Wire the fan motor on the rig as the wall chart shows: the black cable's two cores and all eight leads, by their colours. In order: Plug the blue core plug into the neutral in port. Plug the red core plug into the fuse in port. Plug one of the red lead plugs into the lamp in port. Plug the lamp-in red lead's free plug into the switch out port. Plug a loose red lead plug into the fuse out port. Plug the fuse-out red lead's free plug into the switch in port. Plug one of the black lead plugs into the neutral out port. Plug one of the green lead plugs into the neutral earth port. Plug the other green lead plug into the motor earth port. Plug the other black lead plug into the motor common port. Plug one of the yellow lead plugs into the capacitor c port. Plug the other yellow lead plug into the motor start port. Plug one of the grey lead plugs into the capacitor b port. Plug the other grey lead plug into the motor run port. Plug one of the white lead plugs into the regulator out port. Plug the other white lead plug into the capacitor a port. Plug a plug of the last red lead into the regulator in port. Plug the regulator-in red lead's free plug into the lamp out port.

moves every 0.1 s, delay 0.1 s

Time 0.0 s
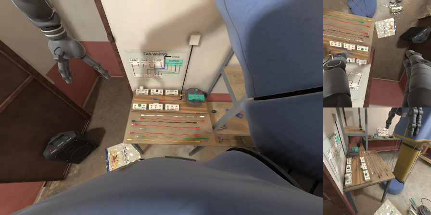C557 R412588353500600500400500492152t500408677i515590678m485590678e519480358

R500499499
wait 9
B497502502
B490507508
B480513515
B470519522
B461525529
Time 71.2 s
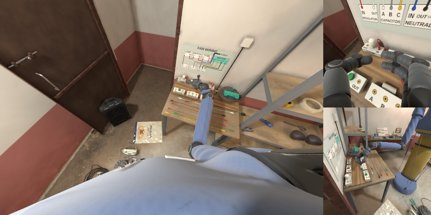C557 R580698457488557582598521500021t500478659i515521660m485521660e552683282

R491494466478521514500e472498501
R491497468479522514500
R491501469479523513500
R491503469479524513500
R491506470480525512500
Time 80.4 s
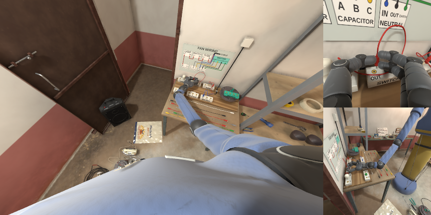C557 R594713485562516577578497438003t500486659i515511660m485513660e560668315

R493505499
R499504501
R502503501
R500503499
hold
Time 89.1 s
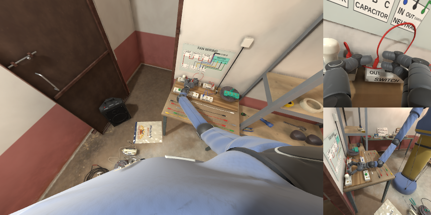C557 R591716483551516585585476453021t500477659i515521660m485521660e572672306

R490480472e512510475
R497475470496500498500e521508474
R505473463484500493500e530506473
R512473455474499489500e537504474
R519476448470497489500e541500475
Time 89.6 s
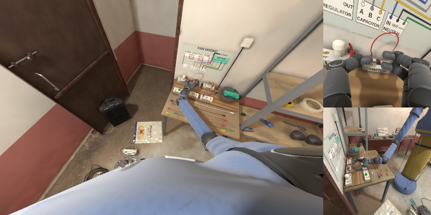C557 R589705466552525582584464458020t500478659i515521660m485521660e585677290

R524481445471496490500e543497478
R528485445473495491500e545493480
R531489446474495492500e546490481
R533491446475494494500e548487481
R534494446476493495500e549485478
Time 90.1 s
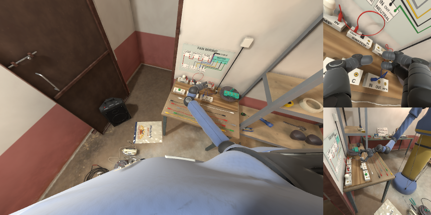C557 R602698438551554567578438491020t500478659i515521660m485521660e609673277

R535497446477492496500e546485473
R536498447477492497500
R536501448478491499500
R536502449479490500500
R535506448479489500500
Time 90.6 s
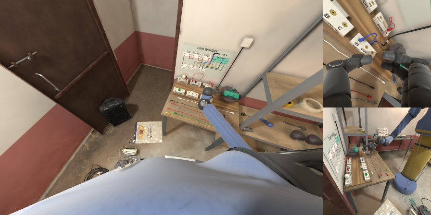C557 R620699410544575549574439529020t500478659i515521660m485521660e620672256

R535507449480488500500
R536511451480487502500
R536514453481486503500
R535518454481484504500
R534522456480483505500
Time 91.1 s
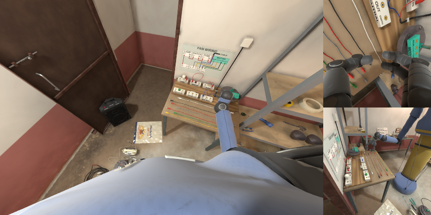C557 R639705383531591529563458565020t500478659i515521660m485521660e591684243

R532528460480480508500
R528532466481480509500
R519533476485483509500
R512528486489487506500
R505522494
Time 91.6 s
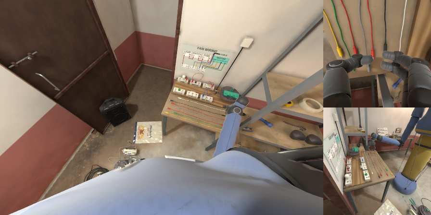C557 R652722365510599507541490591020t500478659i515521660m485521660e577687253

R502514497498498501500
R499506499500500500500
hold
hold
hold
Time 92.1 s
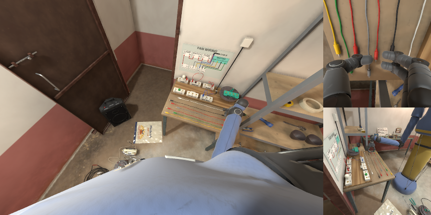C557 R653728363509600504537493592020t500478659i515521660m485521660e577687254

hold
hold
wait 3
R499505500m500499500
R499511499t500503498i500497499m500497499
R498513499t500501500i500498500m500498500
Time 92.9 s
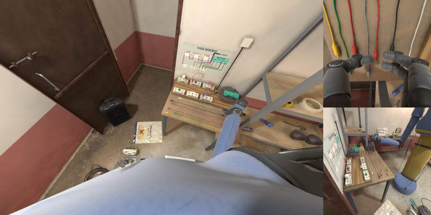C557 R653730364509600504538493592019t500479658i515521660m485520660e576687254

R498511499t500504499i500497499m500497499
R499509499t500499500i500500501m500500501
R500507499t500499500m500501500
R500503499
hold
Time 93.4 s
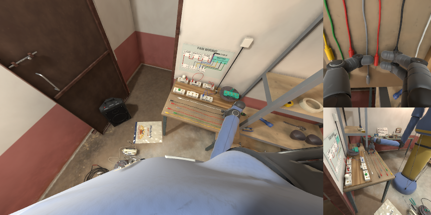C557 R653735364509600504538493592017t500479658i515519660m485519660e575687253

R499499499
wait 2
Rt500505500i500495499m500495500
Ri500495500
Ri500495500m500495500
Rt500503500i500495500m500495500
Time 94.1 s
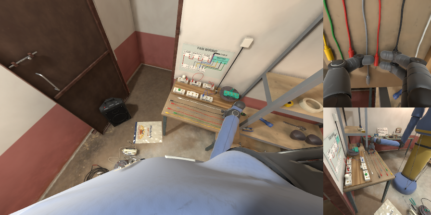C557 R653735364509600504538493592009t500483658i515515660m485515660e575687253

Rt500503500i500495500m500495500
Rt500500501i500495500m500495500
Rt500498500i500495500m500500499
Rt500501499i500500499m500499499
Rt500504497i500499498m500497498
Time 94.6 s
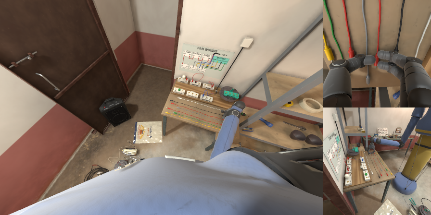C557 R653735364509600504537493592004t500484658i515509660m485512660e575687253

Rt500507497i500497498m500495498
R499497499t500507497i500496498
R499495499i500495498m500494498
R499492499t500507497m500493497
R499490499i500494497
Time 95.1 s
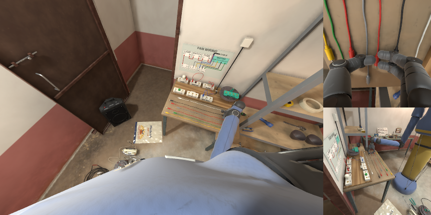C557 R653734364509600504538493592003t500485658i515510660m485512661e575687253

R500488499
R500486499
R499487500
hold
R499497499
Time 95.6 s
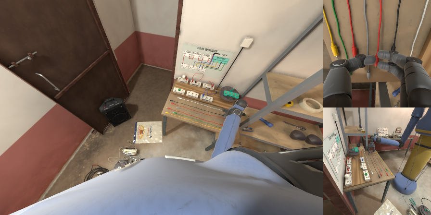C557 R653729364509600504537493592003t500485659i515510660m485512661e576687253

hold
hold
hold
R498483501
R497466505501502500500
R493452514507510499500
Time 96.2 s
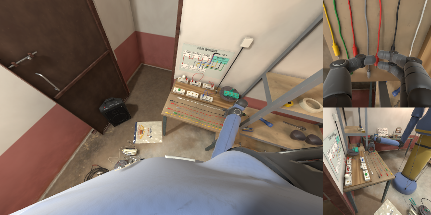C557 R653725364509600504538493592003t500485659i515510660m485512661e578687254

R487448522513519498500e503499507
R481450532516524498500
R478457539518525499500
R476465546519525500500
R474472550519524500500
